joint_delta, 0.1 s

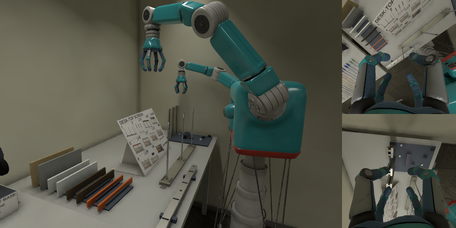R joints 97 82 -79 70 -76 102 56, 491 -509 367, 0 0 -100, -69 72 0, 56, tips 0 -36 123, 33 0 123, 0 33 123, -33 0 123. L joints 144 36 -126 56 -28 97 -58, 494 144 513, 0 0 -100, 0 -100 0, 57, tips 0 37 123, 33 0 123, 0 -33 123, -33 0 123. Torso joints 397. Base. Camera 203 942 477, 24 -95 -19, -97 -25 3

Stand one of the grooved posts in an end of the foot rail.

R477491501478492482395494t500502500i499500500m500499500r501500500 L497505499502495498495491t500497499i498500500m500502500r502500500 B500500500
